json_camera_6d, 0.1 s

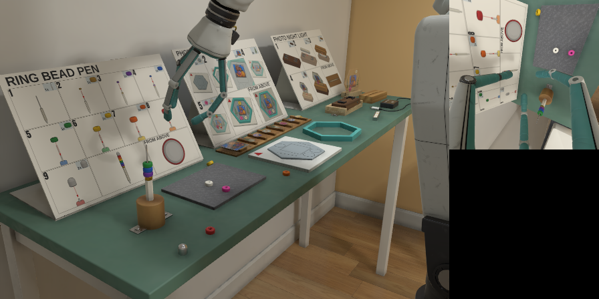R -93 -76 891, -41 80 45, 43 60 -68, 56, tips 0 -34 199, 30 17 200, -30 17 200. Camera 410, 0 -94 -34
{"arm": {"position": [-0.093, -0.076, 0.891], "rotation": [0.808, 0.087, 0.583, 0.426, 0.599, -0.679], "gripper": 0.056, "thumb": [0.000, -0.034, 0.199], "index": [0.030, 0.017, 0.200], "middle": [-0.030, 0.017, 0.200]}}

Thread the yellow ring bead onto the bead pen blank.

{"arm": {"position": [-0.069, -0.070, 0.958], "rotation": [0.848, 0.112, 0.518, 0.361, 0.594, -0.719], "gripper": 0.056, "thumb": [0.000, -0.034, 0.199], "index": [0.030, 0.017, 0.200], "middle": [-0.030, 0.017, 0.200]}}
